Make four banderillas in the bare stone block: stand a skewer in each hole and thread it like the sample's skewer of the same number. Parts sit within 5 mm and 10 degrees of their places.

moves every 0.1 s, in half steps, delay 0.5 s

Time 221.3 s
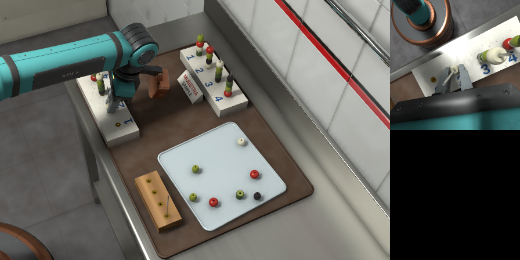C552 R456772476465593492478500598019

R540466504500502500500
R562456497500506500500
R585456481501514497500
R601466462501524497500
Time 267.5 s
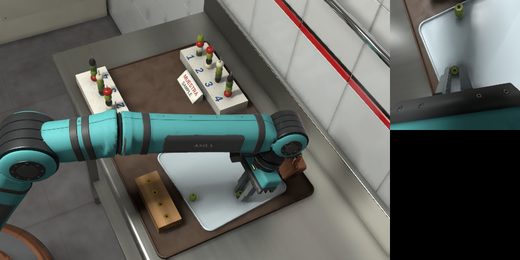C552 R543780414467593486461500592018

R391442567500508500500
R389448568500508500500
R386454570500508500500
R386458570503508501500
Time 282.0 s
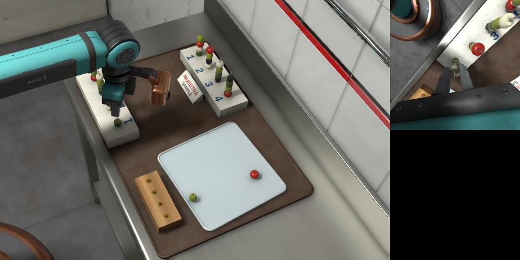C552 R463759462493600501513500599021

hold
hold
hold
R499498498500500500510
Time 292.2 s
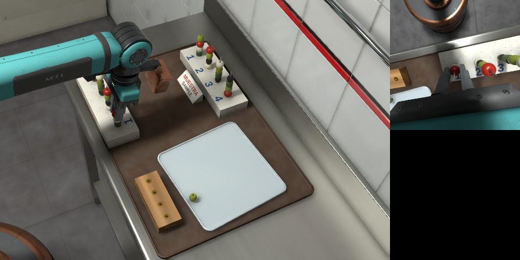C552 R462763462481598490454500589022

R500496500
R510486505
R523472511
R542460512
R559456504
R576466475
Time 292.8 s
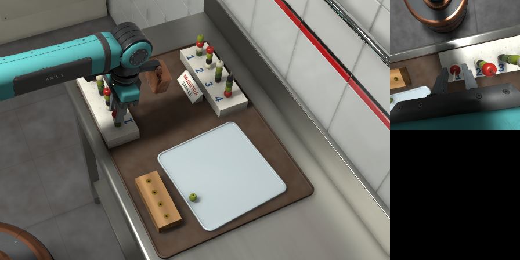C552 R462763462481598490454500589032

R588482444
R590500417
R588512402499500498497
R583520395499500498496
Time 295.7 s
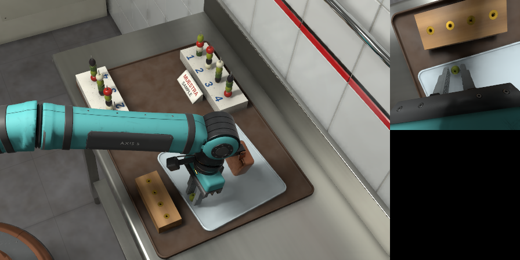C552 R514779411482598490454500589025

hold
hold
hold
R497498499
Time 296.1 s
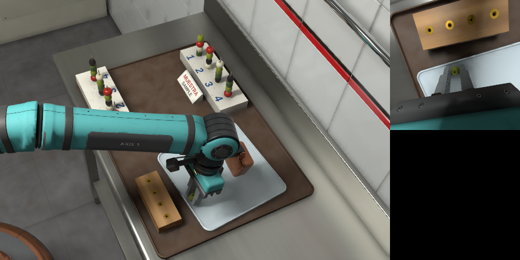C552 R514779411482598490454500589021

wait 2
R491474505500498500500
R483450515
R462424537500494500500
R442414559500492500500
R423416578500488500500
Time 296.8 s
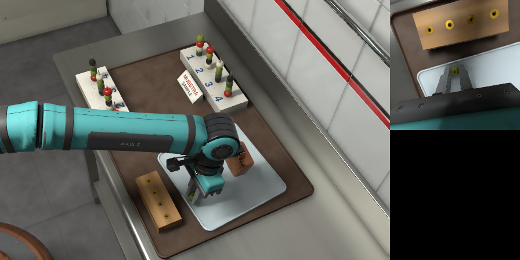C552 R514779411481598490454500589018

R413424588500488500500
R408434594500486500500
R407442597502486499500
R403448599503486501500
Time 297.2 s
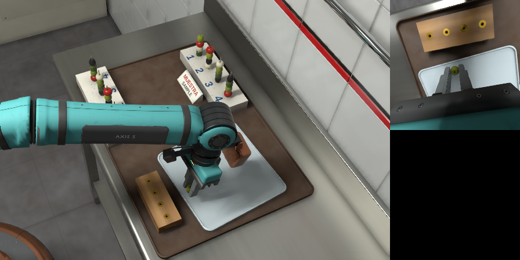C552 R510771414482598490452500588018

R402450600501486502500
R402452600501486502500
R402454600500486500500
R403456599500486500500
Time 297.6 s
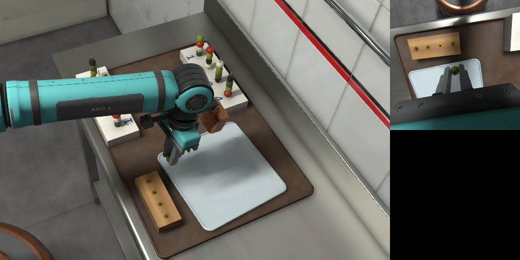C552 R497759429483598488446501584018

R408458594501488502500
R425468576501490502500
R447478556503492501500
R469488530
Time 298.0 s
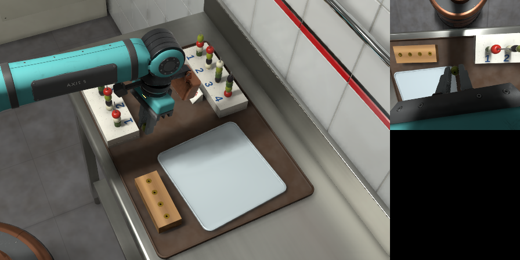C552 R481751446484598487439500579018

hold
R493496504
hold
hold
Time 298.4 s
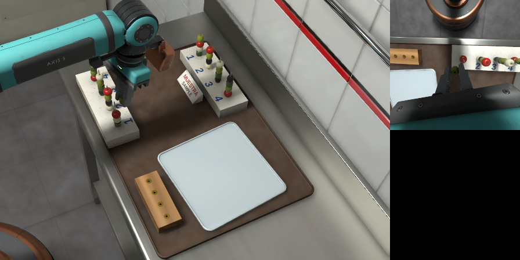C552 R467745460485598485433501574018

R499498498
hold
hold
R501500497
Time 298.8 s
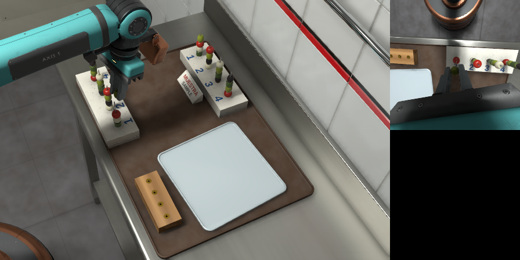C552 R464744463485598486432500574018

hold
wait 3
R491498496
R487500494
R483504492
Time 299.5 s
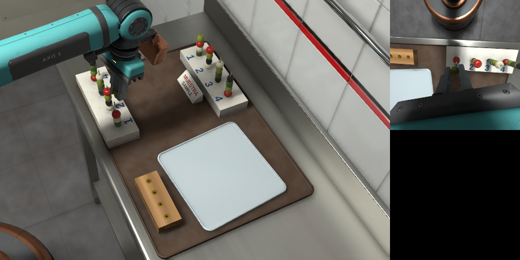C552 R465745463485598486432500574018

R484506493
R488510496
R493514497
R496516498
R499520498
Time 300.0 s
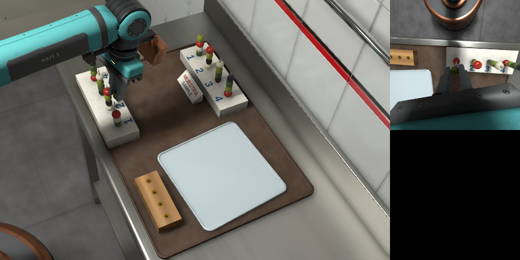C552 R463745462485598486432500574018

R500528500
R501536502
R503542501
R502540499
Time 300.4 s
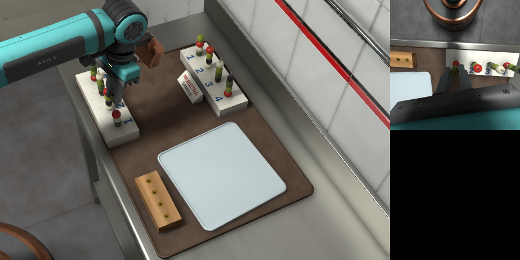C552 R462747462485598486432500574018

R500532500
R499522498
hold
hold
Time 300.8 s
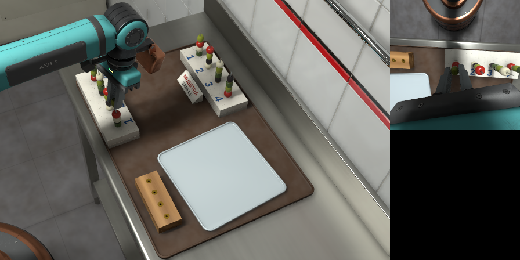C552 R462752462485598486432500574018

hold
R497498499
hold
hold
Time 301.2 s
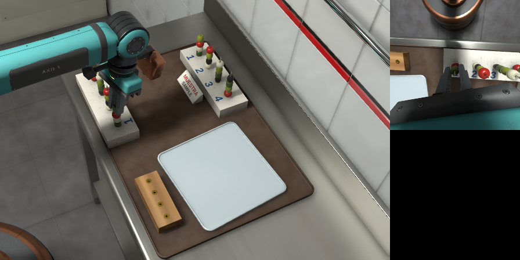C552 R463758462485598486432500574018

hold
hold
hold
R497498499
hold
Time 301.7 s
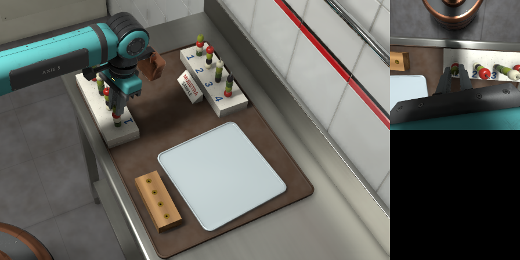C552 R463758462485598486432500574018

hold
R498496501500500500509
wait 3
R500488500
R505468504
R512438512
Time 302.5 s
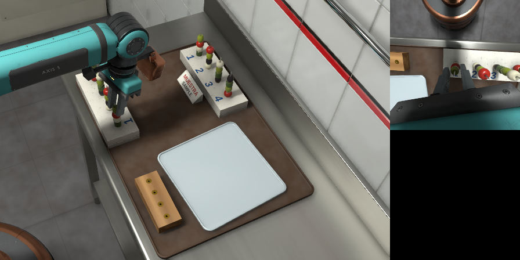C552 R463758462485598486432500574027

R521408520501500497500
R525388525506500494500
R525378525512500488500
R520380521517500482540
R515388512521500478540
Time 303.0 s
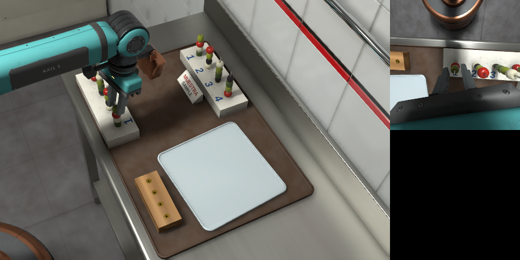C552 R463756462485598486432500574027

R509404506518500480540
R501424502512500485540
R500450500506500491534
hold
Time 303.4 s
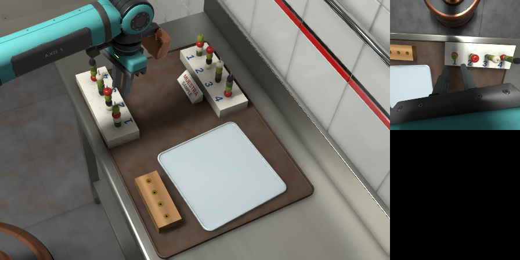C552 R467740466487599489432500574027

hold
R497496499500500500500
hold
hold
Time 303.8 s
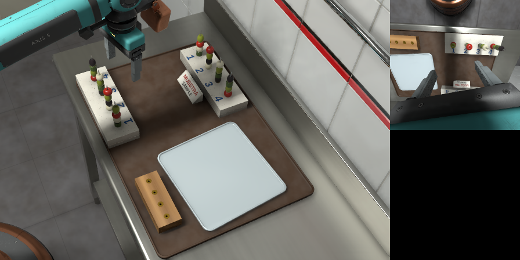C552 R469723468498600499432500574097

hold
hold
hold
hold
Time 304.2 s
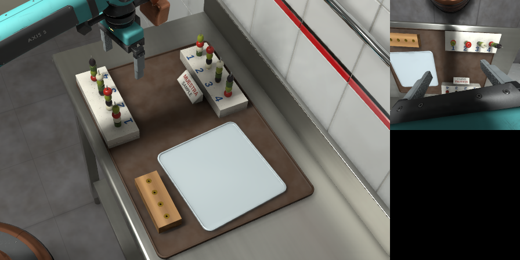C552 R469720468500600500432500574110

hold
hold
hold
hold
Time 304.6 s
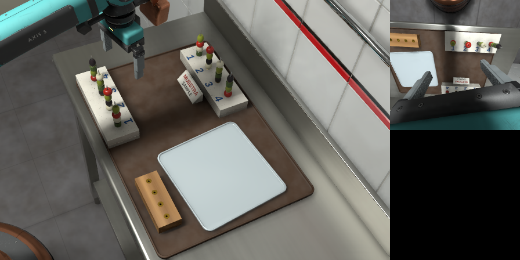C552 R469720468500600500432500574110

hold
hold
hold
hold
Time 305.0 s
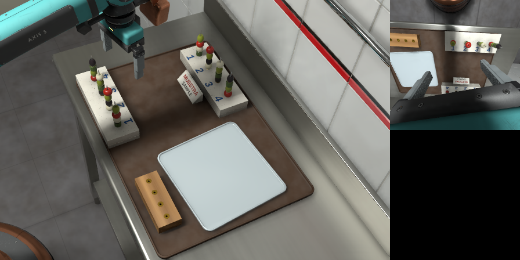C552 R469720468500600500432500574110

done
